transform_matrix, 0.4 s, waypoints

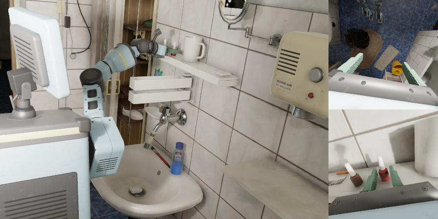R 429 -782 1503, 11 -99 -13, -99 -12 1, 34. L 351 252 1429, 0 0 -100, 0 100 0, 110. Camera -1028 157 1800, 79 -51 -34, -50 -86 11
right matrix: 0.025 -0.993 0.114 0.429 -0.126 -0.116 -0.985 -0.782 0.992 0.010 -0.128 1.503; gripper: 0.034
left matrix: -1.000 0.000 -0.001 0.351 0.000 1.000 0.000 0.252 0.001 0.000 -1.000 1.429; gripper: 0.110

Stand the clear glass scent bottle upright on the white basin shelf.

right matrix: 0.026 -0.994 0.110 0.428 -0.131 -0.113 -0.985 -0.779 0.991 0.011 -0.133 1.503; gripper: 0.040
left matrix: -1.000 0.000 0.000 0.351 0.000 1.000 -0.001 0.252 0.000 -0.001 -1.000 1.430
